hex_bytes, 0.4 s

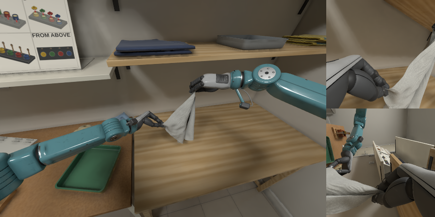R 126 221 412, -51 63 59, -85 -47 -23, 0, tips 17 42 125, 22 50 126, 7 46 124. L -8 389 375, 87 49 1, -2 6 -100, 0, tips 12 -40 124, 21 -45 124, 4 -47 125. Base. Head -12 38. Camera 633, 0 62 79, 100 0 0

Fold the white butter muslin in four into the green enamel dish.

8217898809038C7A95FE78008008008008008008008008007F67E070A85B69480CFFF800800800800800800800800800800800800800800
